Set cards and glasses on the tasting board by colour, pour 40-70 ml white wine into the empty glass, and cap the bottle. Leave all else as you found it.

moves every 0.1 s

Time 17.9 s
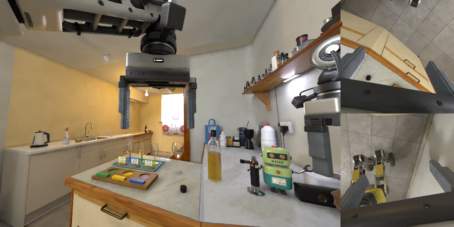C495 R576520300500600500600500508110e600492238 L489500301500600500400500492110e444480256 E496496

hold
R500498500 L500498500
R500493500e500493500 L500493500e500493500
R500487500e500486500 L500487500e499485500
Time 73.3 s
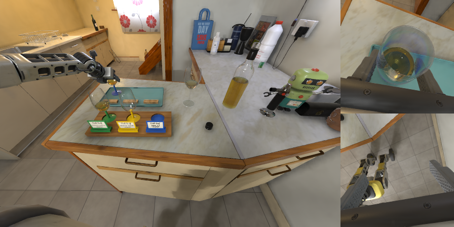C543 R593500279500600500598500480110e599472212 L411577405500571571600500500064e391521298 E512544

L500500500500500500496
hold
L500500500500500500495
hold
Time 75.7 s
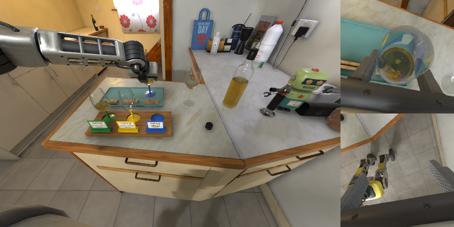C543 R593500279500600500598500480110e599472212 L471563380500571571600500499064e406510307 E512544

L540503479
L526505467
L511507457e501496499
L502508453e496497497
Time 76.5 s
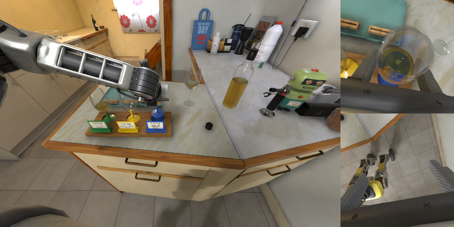C543 R593501279500600500598500480110e599472212 L480570349501571571600500499064e411509309 E512544

L499508486
L500504493
hold
hold
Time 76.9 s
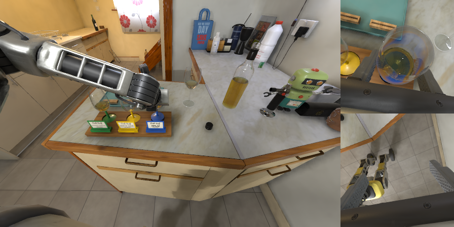C543 R593500279500600500598500480110e599472212 L480571346501571571600500499064e411510309 E512544

L500500500
hold
L500502500
L500505499
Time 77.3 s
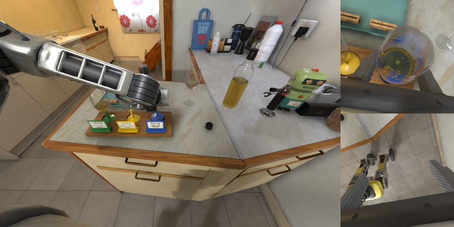C543 R593500279500600500598500480110e599472212 L480571346501571571600500499064e411510309 E512544

L501506499
L501505500
L500505500
L500505500
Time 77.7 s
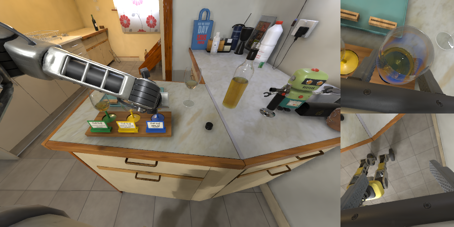C543 R593500279500600500598500480110e599472212 L480574346501571571600500499064e412512310 E512544

L500504500
hold
hold
R499503501500502502500 L500501500500500500529
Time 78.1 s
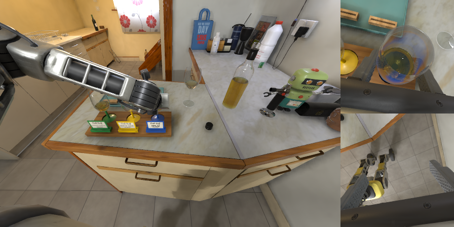C543 R593501279500600500598500480110e599472212 L480575346501571571600500499064e412512310 E512544

R498507502500505505500 L500499499
R498511504500508508500 L500492499
R497514505500510510500 L500481499
R496517506500512512500 L500469498
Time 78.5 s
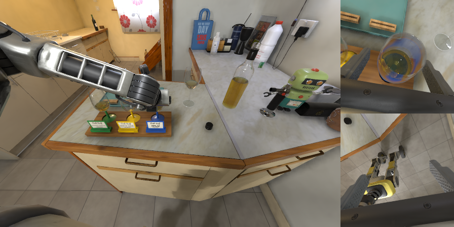C543 R592506281487599501594513468110e602475212 L480570346501571571600500499093e411510310 E512544

R496518506501513513500 L500459497e496477491
R496518507501513514500 L504453496499499500500e500473491
R496517507500513514500 L510452495498497500492e507475494
R497517508500514513500 L525463495495494498500e526478502
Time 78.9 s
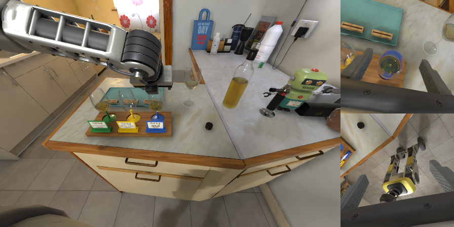C543 R590513283470595505583529452110e607480212 L482552344500572570600500501085e411501306 E512544

R497517509500514513500 L540475495492492497493e543482508
R497517509500514513500 L549484493490490496500e553487510
R498516509500514513500 L551489492489489495493e555493508
R497514509500514513500 L548496492488488495500e553499506
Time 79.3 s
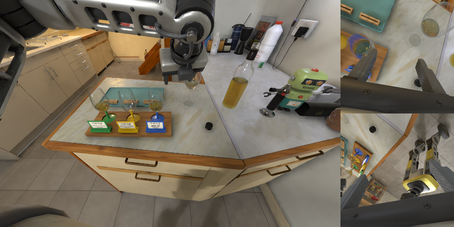C543 R589521288452587514561545435110e612487210 L504544341494582557598495518071e432495310 E512544

R497515509500513513500 L544504493488488495496e549504504
R498515510500514513500 L538513494488488495500
R498515511500514513500 L532521494488487494497
R497514511500514512500 L526528494488487494500
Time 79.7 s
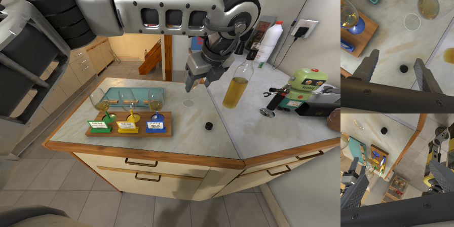C543 R588527292440576525536554424110e616496207 L520550338492592539592493538064e451498311 E512544

R497514511500514512500e506518493 L523533495488488494497
R498514511500514512500e505517493 L521535495488488495500
R499514512500514512500e504515493 L520535495488487495500
R499514512500514512500e503513493 L521535495488487495500
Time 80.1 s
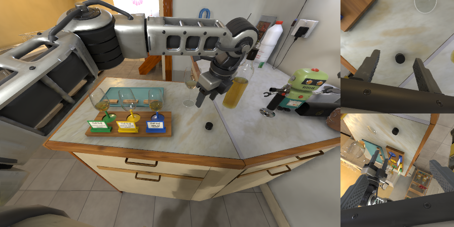C543 R587533297434564539509558419110e618503205 L529565336493598519583495556061e460509313 E512544

R499514513500514513500e502510493 L521535495488488494495
R499513514500515513500e501507494 L519531495489489495500
R499513514500515512500 L516527496490490496500
R498513514500514512500 L512520497493493497500
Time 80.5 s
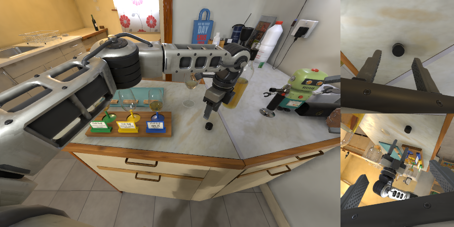C543 R586539303433552553480557420110e619507202 L537579334498600503572500569056e468519312 E512544

R499513515500514512500 L508513498496495497500
R499513516500515512500 L504507499
R499514516499515512500
R499514517500514512500 L500500500500500500500
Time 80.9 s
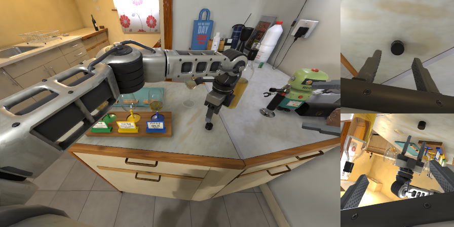C543 R586545310438540567454550427110e620510202 L538581333500600500570500571056e469522312 E512544

R498514518500514511500
R498513519500515511500
R498513520500515512500
R498514521500515512500
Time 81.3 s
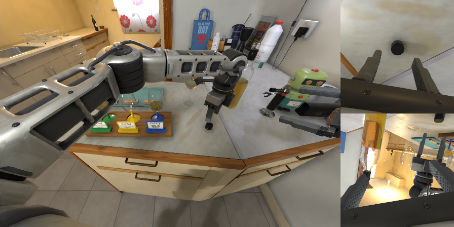C543 R585551319448530580431540440110e622516205 L538581333500600500570500571056e470522312 E512544

R497515522500515512500
R497514522500514511500
R497513522500513510500
R498511518500511508500
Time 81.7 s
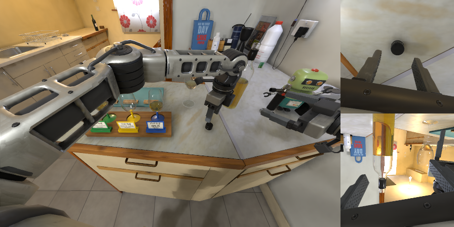C543 R584556327459523588416528454110e624527210 L538581333500600500570500571056e469522312 E512544

R498507514500508506500
R498504511500505504500 Le501499499
R498504510500504503500
R498506509500505504500e502507510
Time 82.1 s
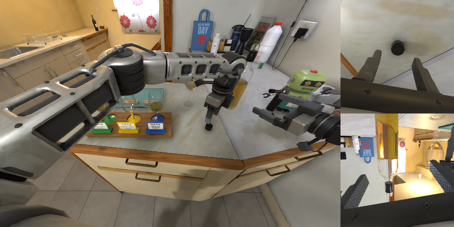C543 R583561333467520592410521463110e624534215 L538582333500600500570500571056e469523312 E512544

R498505510500505504500e501505511
R497507517501508507500e500510519
R495513526500512510500e498518529
R493516530500513510500
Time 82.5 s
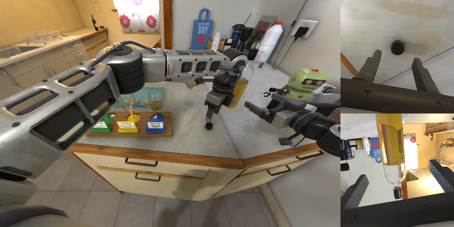C543 R581563342477516596404510476110e624537223 L538581334500600500570500571056e469522312 E512544

R494516529500513509500
R496512522500510508500
R497508515500507506500
R499504508500504503500
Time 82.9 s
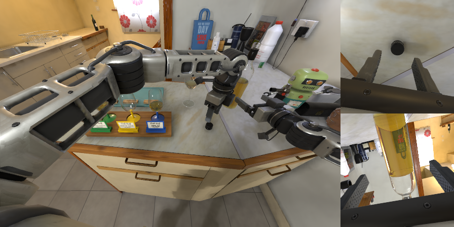C543 R579568350489514598401500489110e621546235 L538581334500600500570500571056e469522312 E512544

R499501503
hold
hold
R499501507 L501506500
